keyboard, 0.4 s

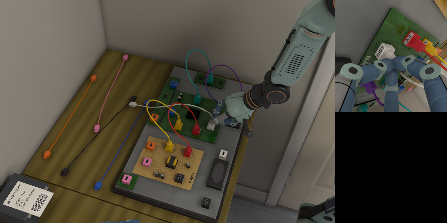R 158 1010 822, -58 80 17, -77 -60 22, 0, tips 0 -5 145, 8 5 147, -8 5 147. Base. Camera 1907, 0 76 65, 100 0 0

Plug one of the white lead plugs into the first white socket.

> a3 r4 x1 index -2 -1 -1 middle 2 -2 -1
